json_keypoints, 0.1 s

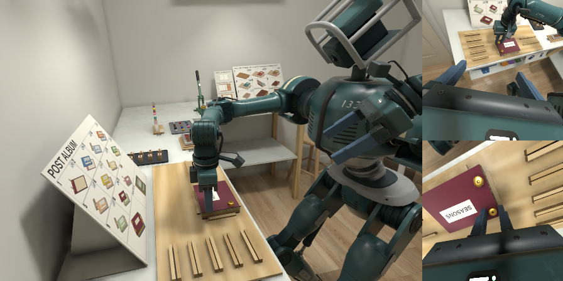R 520 -20 848, 0 0 -100, 35 94 0, 25. L 326 198 1065, 56 -50 -66, -63 -77 4, 110. Base. Camera 737 539 1269, -36 -86 -36, -91 40 -4
{"right": {"points": [519.7, -19.9, 967.9, 511.8, -41.0, 847.9, 527.4, 1.4, 847.9]}, "left": {"points": [258.1, 257.0, 1144.4, 284.7, 147.3, 1067.7, 367.1, 247.8, 1062.7]}, "base": [0.0, 0.0, 0.000]}

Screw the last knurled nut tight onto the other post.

{"right": {"points": [519.7, -19.9, 968.9, 523.5, -42.0, 848.9, 515.8, 2.4, 848.9]}, "left": {"points": [258.1, 256.8, 1144.6, 284.7, 147.1, 1067.9, 367.1, 247.6, 1063.0]}, "base": [0.0, 0.1, 0.000]}
